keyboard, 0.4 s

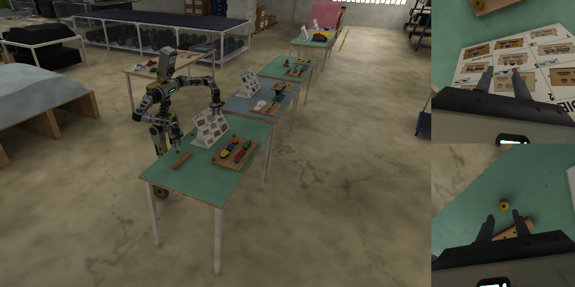R -309 1233 1872, 0 100 0, 75 0 66, 39. L 17 1089 2163, 0 100 -1, -83 0 -56, 41. Base. Camera 1313, 1 54 84, 100 -1 0

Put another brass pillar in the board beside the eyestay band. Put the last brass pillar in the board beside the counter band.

R> a2 f18 w1 L> a32 r47 s5 q14 z14
